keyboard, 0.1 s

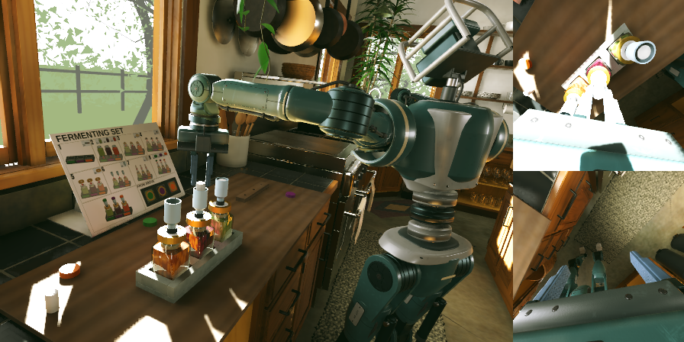R 581 222 1317, 0 100 0, 90 0 43, 110. L -104 246 716, 0 100 0, 99 0 16, 20. Base. Camera 476, 3 28 96, 99 -11 0

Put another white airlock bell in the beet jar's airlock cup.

L> f3 x9
